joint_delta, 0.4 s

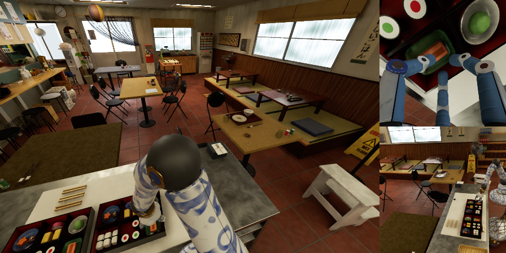R joints -31 24 4 134 -45 17 140, 387 175 878, 24 -5 -97, 45 -88 16, 25, tips 0 -21 146, 17 10 146, -17 10 146. Torso joints 553. Base. Camera 24 123 1598, 79 -27 -55, -32 -95 0

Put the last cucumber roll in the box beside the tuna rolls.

R570448546514558530411504t500500500i502501500m498501501 B500500500
